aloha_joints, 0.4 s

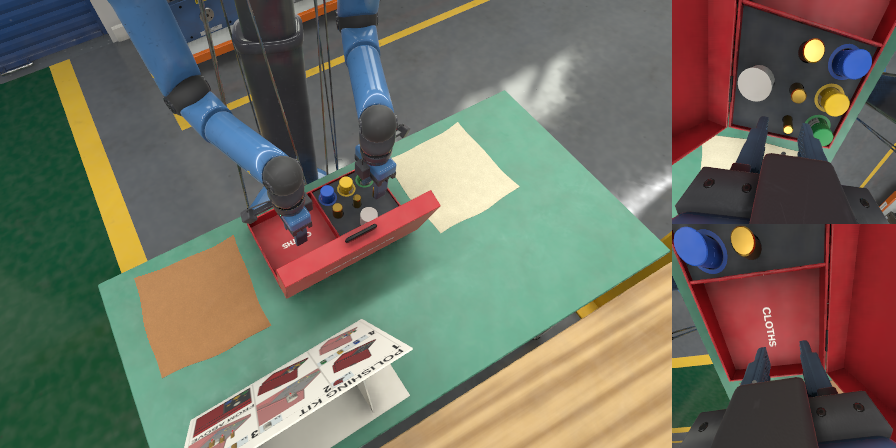R joints -39 4 95 0 -99 -79, 376 32 917, 0 -1 -100, 88 47 0, 40. L joints 2 -27 123 0 -96 -63, 269 226 916, 0 0 -100, -88 -47 0, 40. Torso joints 821. Base. Camera 876 117 1843, -48 1 -88, 8 100 -4
[0.027, -0.464, 2.142, -0.002, -1.680, -1.103, 0.43, -0.686, 0.075, 1.657, -0.001, -1.733, -1.374, 0.43, 0.821, 0.000, 0.000, 0.000]

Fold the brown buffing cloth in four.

[0.029, -0.466, 2.144, -0.002, -1.679, -1.105, 0.43, -0.688, 0.074, 1.659, -0.001, -1.734, -1.372, 0.43, 0.821, 0.019, -0.088, -0.040]
